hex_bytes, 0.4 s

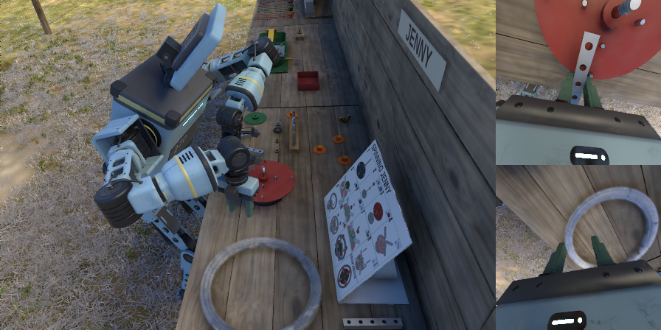R -84 767 757, 0 100 0, 89 0 -46, 48. L -117 849 1073, -1 100 -1, -8 -1 -100, 20. Base. Camera 1811, -5 62 78, 100 8 0

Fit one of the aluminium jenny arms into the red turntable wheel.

8008008008008008008FF8139468738037FE81AFFF800800800
